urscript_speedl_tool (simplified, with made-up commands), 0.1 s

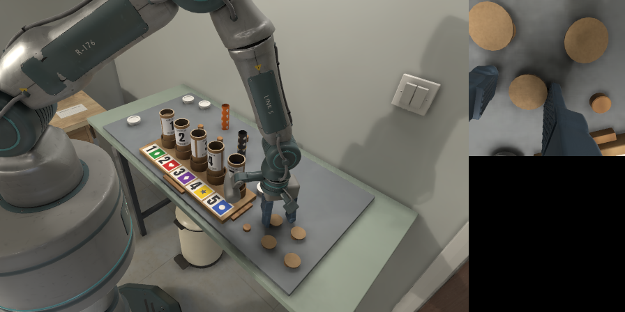R 113 641 506, 0 100 0, -98 0 -19, 54. Base. Camera 667, 2 63 77, 100 -3 0

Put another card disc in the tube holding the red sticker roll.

speedl(in_tool([0.003, 0.002, 0.004, 0.00, 0.00, 0.00]), a=5)
rq_move(151)
set_base([0.000, 0.000, 0.00])
